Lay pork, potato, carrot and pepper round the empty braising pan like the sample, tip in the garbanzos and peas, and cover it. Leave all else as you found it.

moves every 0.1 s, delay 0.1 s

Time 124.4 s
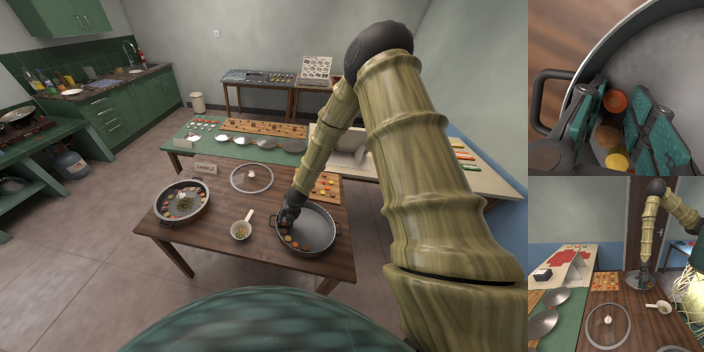C545 R527696367483598504598517489031e558522352

R500498500
R500486500
R501474500
R505465502
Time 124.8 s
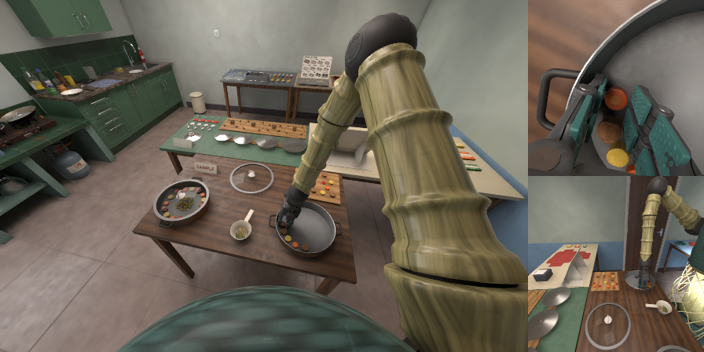C545 R527692367483598504598517489031e557520350

R509464507499499499500
R512475521499498498500e468478484
R514489534499498497500e463495493
R514499543499497496500e462508501
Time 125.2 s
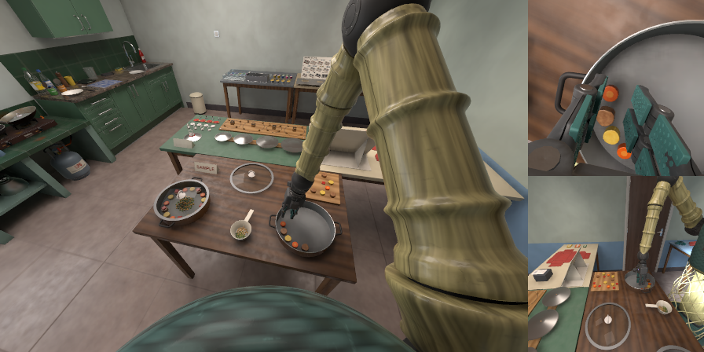C545 R531680374485599503598516491031e549507343

R515504547499497496495e465517506
R516506548500497496500
R516506548500497495500
R516506548500497495500
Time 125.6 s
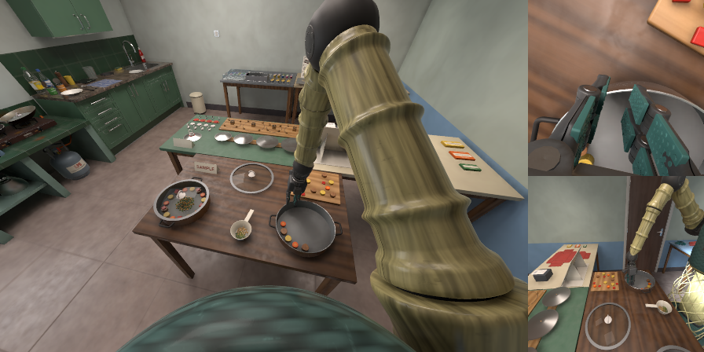C545 R538681394490600501599510495026e535513344

R515506548500497495500
R515506548500497496500
R514505546500497496500e490530512
R512504537501497496500e492525509
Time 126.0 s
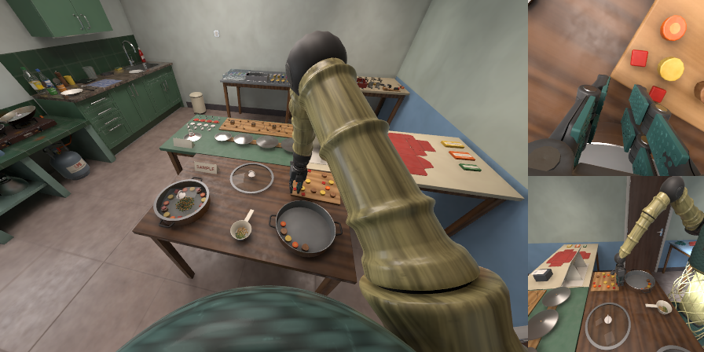C545 R545683416497600499600503500026e528525349

R508503526e496518506
R504502512e499509503
R502500503e500502501
R500500500
